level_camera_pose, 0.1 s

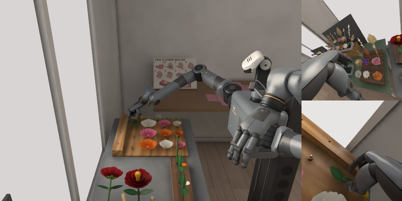R -115 841 1501, 0 100 1, -100 0 0, 15, tips 16 25 124, 25 68 125, 6 43 74, -13 40 66. L 274 438 599, 0 100 0, 80 1 60, 96, tips 17 13 122, 29 -106 123, 6 -107 125, -18 -107 121. Base. Camera 910, 0 42 91, 100 1 0
R471710625500600501400500500015t500500500i500500500m500500500r500500500 L568610400500600500580501560096t500500500i500500500m500500500r500500500 B500500500

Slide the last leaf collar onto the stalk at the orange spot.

R471715625500600501400500500015t501501500
